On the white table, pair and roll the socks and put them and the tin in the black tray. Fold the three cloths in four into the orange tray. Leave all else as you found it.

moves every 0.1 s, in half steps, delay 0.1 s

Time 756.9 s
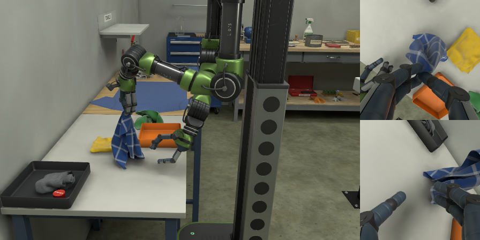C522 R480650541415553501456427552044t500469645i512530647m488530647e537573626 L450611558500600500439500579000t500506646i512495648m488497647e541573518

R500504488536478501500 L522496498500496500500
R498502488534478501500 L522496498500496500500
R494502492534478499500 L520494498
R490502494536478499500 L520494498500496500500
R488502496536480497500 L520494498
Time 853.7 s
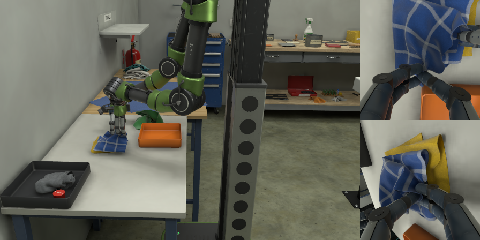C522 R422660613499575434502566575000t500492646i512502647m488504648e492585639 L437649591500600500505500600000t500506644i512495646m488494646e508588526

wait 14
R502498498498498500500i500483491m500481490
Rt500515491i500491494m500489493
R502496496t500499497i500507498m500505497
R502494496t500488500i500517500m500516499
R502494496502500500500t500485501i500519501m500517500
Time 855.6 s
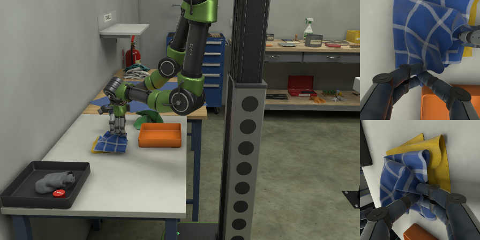C522 R422660613499574433501567574000t500491644i512505646m488506646e491584640 L437649591500600500505500600000t500506644i512495646m488494646e508588526

R502494500504500500500i500516501m500515501
R502496506506500500500t500494500i500507500m500507500
R502496512506500500500i500502500m500502500
R502496516508500500500
R502492518510500500500
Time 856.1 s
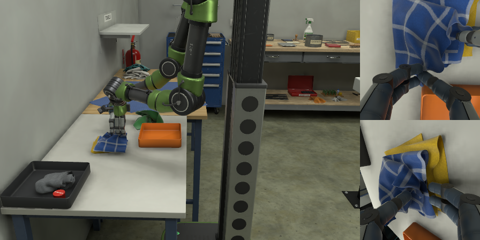C522 R422659614500577436501564577027t500477645i512521647m488521646e493585639 L437649591500600500505500600000t500506644i512495646m488494646e508588526

R500488520510500500500
R496484518512500502500
R490478514512500502500
R484474508512500500500
R480470502512500500500
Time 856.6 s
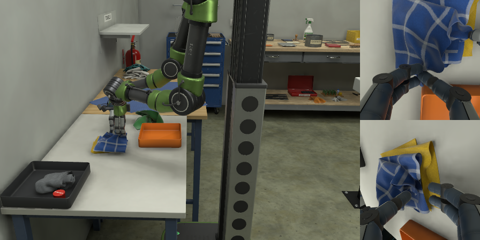C522 R421657618499581442501558581027t500477645i512521647m488521646e495586639 L437649591500600500505500600000t500506644i512495646m488494646e508588526

R480470496512500500500
R484474492512500500500
R488480492510500500500
R494488494
R498494496504500500500
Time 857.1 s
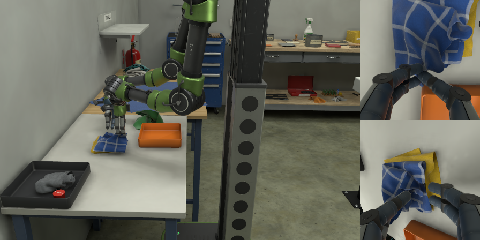C522 R417652617500586449501551586027t500477645i512521647m488521646e496586637 L437649591500600500505500600000t500506644i512495646m488494646e508588526

hold
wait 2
R502498498t500498500i500502500m500502500
R502498494502500500500
R502496482506500500500
R502494472508500502500
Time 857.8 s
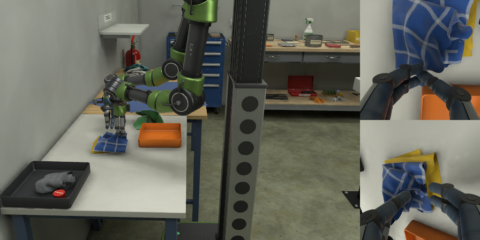C522 R416651617500586450501550586029t500476645i512522647m488522646e496586637 L437649591500600500505500600000t500506644i512495646m488494646e508588526

R501492460512500502500
R499492452516500502500
R501498448518500500500
R501504450520502500500
R501512458520502500500
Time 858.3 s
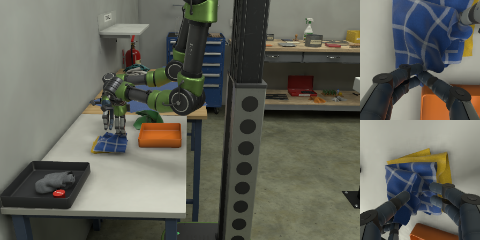C522 R416651608500591460501540591031t500476645i512523647m488523646e500587633 L437649591500600500505500600000t500506644i512495646m488494646e508588526

R501518466518500502500
R504522478512500502500
R504524488
R504524494
R502520498
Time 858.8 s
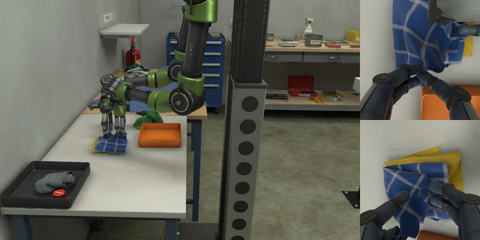C522 R416655603499595469501531595031t500476645i512523647m488523646e501587632 L437649591500600500505500600000t500506644i512495646m488494646e508588526

R502512500500500500500
R502506500
hold
hold
hold
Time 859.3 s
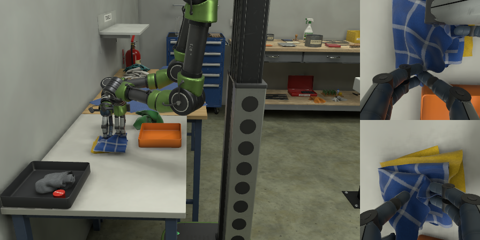C522 R416658603499595469501531595031t500476645i512523647m488523646e500587632 L437649591500600500505500600000t500506644i512495646m488494646e508588526

Rt500504500i500495500m500495500
hold
Rt500504500i500495500
Rt500504500i500495500m500495500
Rt500504500i500495500m500495500
Rt500504500i500495500
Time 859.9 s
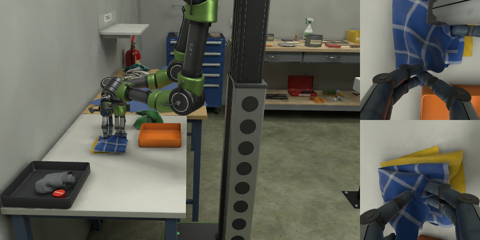C522 R416658603499595469501531595018t500481645i512516647m488516646e500587632 L437649591500600500505500600000t500506644i512495646m488494646e508588526

Rt500504500i500495500m500495500
Rt500504500i500495500m500495500
Rt500504500i500495500m500495500
Rt500504500i500494500m500495500
Rt500504500i500494500m500495500
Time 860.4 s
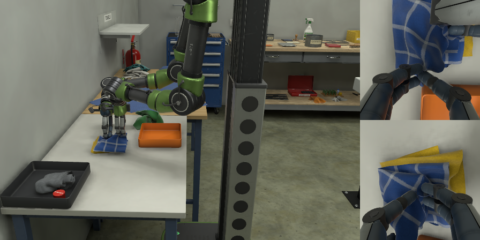C522 R416658603499595469501531595007t500487645i512510647m488511647e500587632 L437649591500600500505500600000t500506644i512495646m488494646e508588526

Rt500504500i500494500m500495500
Rt500504500i500494499m500495500
Rt500504500i500494499m500495500
Rt500505500m500495500
Rt500505500m500495500
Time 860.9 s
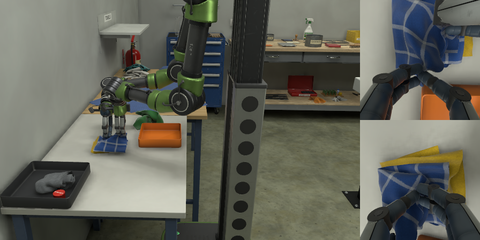C522 R416658603499595469501531595000t500491646i512503647m488504647e500587632 L437649591500600500505500600000t500506644i512495646m488494646e508588526

Rt500506500
Rt500505499i500498499m500498499
Rt500510495i500492497m500492496
Rt500517490i500485493m500486492
Rt500522486i500481490m500481490
Rt500521488
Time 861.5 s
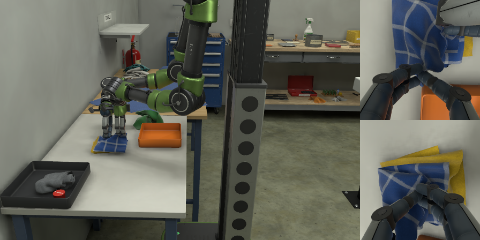C522 R416658603499595469501531595000t500497645i512501647m488501646e500587632 L437649591500600500505500600000t500506644i512495646m488494646e508588526

Rt500519489m500483491
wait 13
R500498500t500515491i500487493m500488493
R500496500t500500497i500502498m500502498
R500494498502500500500t500483500i500517500m500517500
R502494498506500500500t500479502i500523501m500522501
R502496498508500500500t500480502i500519501m500519501
R502496498510500500500i500513500m500514500
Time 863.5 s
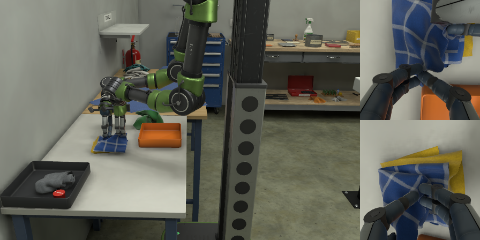C522 R416657603499595470501530595009t500485644i512512646m488511646e500587631 L437649591500600500505500600000t500506644i512495646m488494646e508588526

R502498498512500500500i500506500m500507500
R502498498512500500500i500504500
R500500498512500500500
R500502498510500500500
R500508498510500500500
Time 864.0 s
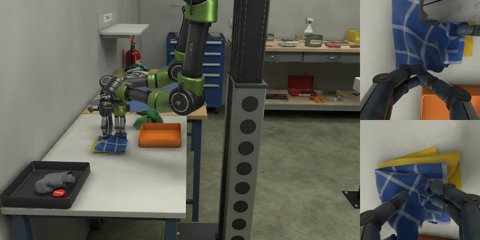C522 R416657603500598479502521598034t500474645i512525646m488525646e501587631 L437649591500600500505500600000t500506644i512495646m488494646e508588526

R500510498508500500500
R500512500
R498512500
R498512500
R498512498
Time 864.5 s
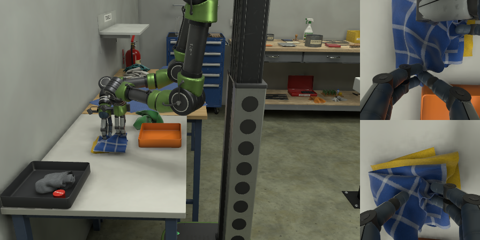C522 R415660603500599483502517599034t500474645i512525646m488525646e500587630 L437649591500600500505500600000t500506644i512495646m488494646e508588526

R500508498
R500504498
hold
hold
hold
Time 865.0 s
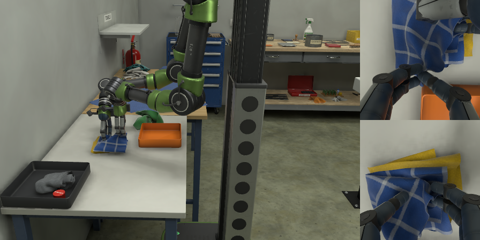C522 R415661603500599483502517599034t500474645i512525646m488525646e499587630 L437649591500600500505500600000t500506644i512495646m488494646e508588526

R502498502t500504500i500495500m500495500
R502498504
R502500506t500504500
R502500506t500504500i500495500m500495500
R502500506t500504500i500495500m500495500
R502500506t500504500m500495500
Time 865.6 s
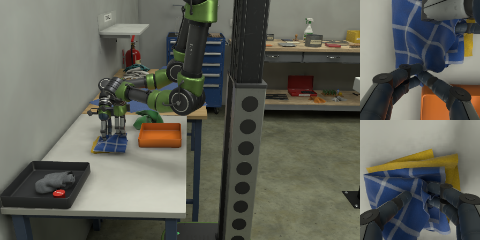C522 R415661604500599483502517598023t500479645i512519646m488519647e499587630 L437649591500600500505500600000t500506644i512495646m488494646e508588526

R502500506t500504500i500495500m500495500
R502500506t500504500i500495500m500495500
R502500506t500504500i500495500m500495500
Rt500504500i500495500m500495500
Rt500504500i500495500m500495500
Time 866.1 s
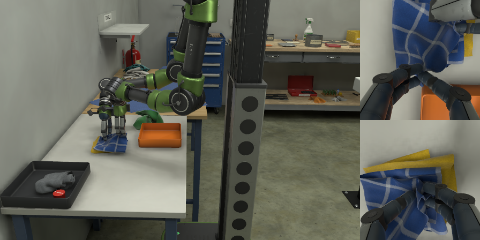C522 R415662605500599483502517598009t500485645i512512647m488511647e499587631 L437649591500600500505500600000t500506644i512495646m488494646e508588526

Rt500504500i500495500m500495500
Rt500504500i500495500m500495500
Rt500505500i500495500m500495500
Rt500505500i500495500m500495500
Rt500505500i500494500m500494500
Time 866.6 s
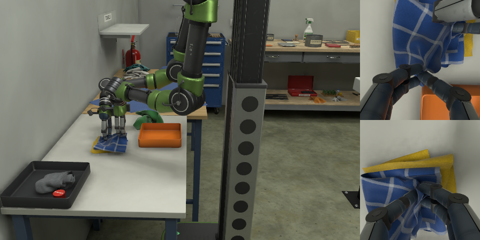C522 R415662605500599483502517598000t500489646i512507647m488506648e499587631 L437649591500600500505500600000t500506644i512495646m488494646e508588526

Rt500502499i500498499m500497499
Rt500511495i500491496m500491496
Rt500520490i500485492m500484492
Rt500525487i500480490m500480490
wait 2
Ri500482491
hold
L502500500
R500498500498500500500 L502500502500498502500
R498498502494502500500 L502504508500494502500
R494496504488502500500 L500508514500488504500
